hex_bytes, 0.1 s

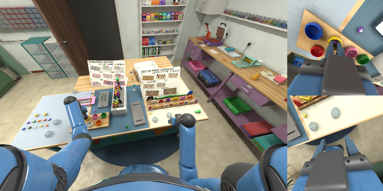R 227 663 323, 0 91 41, 100 0 1, 63. L -510 753 412, 0 100 0, 83 0 55, 14. Base. Head 0 49. Camera 1630, 0 75 66, 100 0 0

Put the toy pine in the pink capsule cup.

80080080080080080054D8018007AD800800800D9C800800800800800
